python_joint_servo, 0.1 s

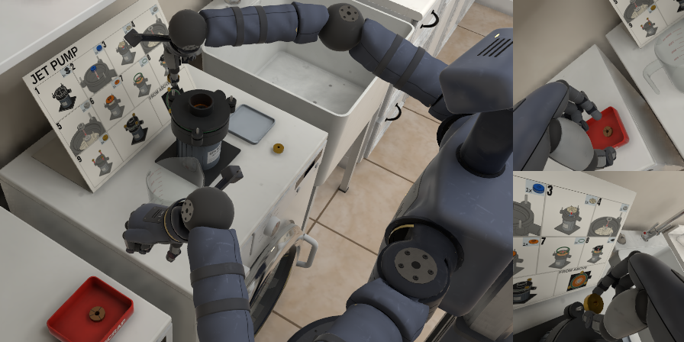R joints 104 1 -101 49 71 -94 93, 698 -65 219, 0 0 -100, 67 -74 0, 11, tips 16 28 124, 16 63 125, 6 45 63, -10 43 56, -22 42 51. L joints 88 80 -69 127 74 -80 47, 462 322 216, 0 0 -100, -100 0 0, 25, tips 14 -19 125, 15 -74 125, 7 -43 74, -10 -40 66, -22 -39 60. Torso joints 672. Base. Camera 118 760 1059, 26 -61 -75, -87 -49 11
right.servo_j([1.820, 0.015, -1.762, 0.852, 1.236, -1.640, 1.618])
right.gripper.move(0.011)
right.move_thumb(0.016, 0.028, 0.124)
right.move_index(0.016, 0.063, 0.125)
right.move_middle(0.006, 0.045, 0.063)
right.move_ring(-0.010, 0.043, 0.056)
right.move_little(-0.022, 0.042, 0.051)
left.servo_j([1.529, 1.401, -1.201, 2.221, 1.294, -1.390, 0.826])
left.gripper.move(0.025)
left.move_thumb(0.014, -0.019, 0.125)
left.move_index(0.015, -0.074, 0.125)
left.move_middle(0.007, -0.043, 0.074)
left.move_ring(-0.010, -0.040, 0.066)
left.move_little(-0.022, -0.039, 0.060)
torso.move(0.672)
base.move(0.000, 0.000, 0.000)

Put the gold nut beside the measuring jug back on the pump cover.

right.servo_j([1.798, 0.021, -1.766, 0.864, 1.223, -1.626, 1.632])
right.gripper.move(0.000)
right.move_thumb(0.017, 0.045, 0.119)
right.move_index(0.018, 0.047, 0.120)
right.move_ring(-0.011, 0.042, 0.056)
right.move_little(-0.021, 0.042, 0.051)
left.gripper.move(0.026)
left.move_thumb(0.015, -0.019, 0.125)
left.move_ring(-0.010, -0.041, 0.066)
left.move_little(-0.021, -0.039, 0.060)
